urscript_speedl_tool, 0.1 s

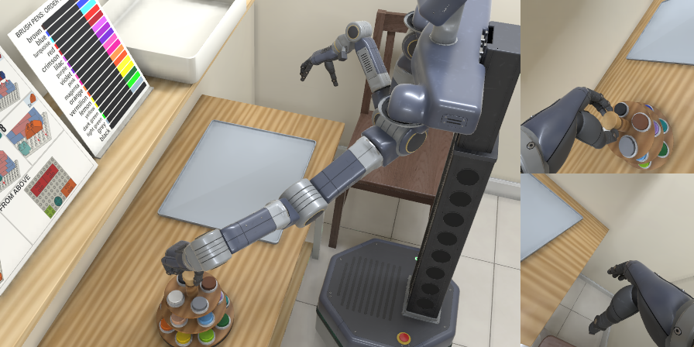R 210 1239 1746, 0 100 0, -95 0 31, 96, tips 15 -12 123, 21 106 124, 4 106 125, -13 107 122, -28 104 102. L -166 1169 859, -1 100 -1, 69 0 -72, 33, tips 16 -21 125, 24 -69 126, 6 -69 126, -10 -43 56, -22 -42 51. Base. Camera 1357, 0 70 72, 100 0 0

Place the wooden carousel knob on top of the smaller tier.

speedl(in_tool([0.000, 0.000, 0.000, 0.00, 0.00, 0.00]), a=5) # right
rq_move(0) # right
set_thumb([0.000, 0.000, 0.000]) # right
set_index([0.000, 0.000, 0.000]) # right
set_middle([0.000, 0.000, 0.000]) # right
set_ring([0.000, 0.000, 0.000]) # right
set_little([0.000, 0.000, 0.000]) # right
speedl(in_tool([0.000, 0.004, 0.000, -0.03, 0.01, -1.55]), a=5) # left
rq_move(153) # left
set_thumb([0.001, 0.013, 0.001]) # left
set_index([-0.004, -0.020, 0.001]) # left
set_middle([0.000, -0.017, 0.001]) # left
set_ring([0.000, 0.000, 0.000]) # left
set_little([0.000, 0.000, 0.000]) # left
set_base([0.000, 0.000, 0.00])
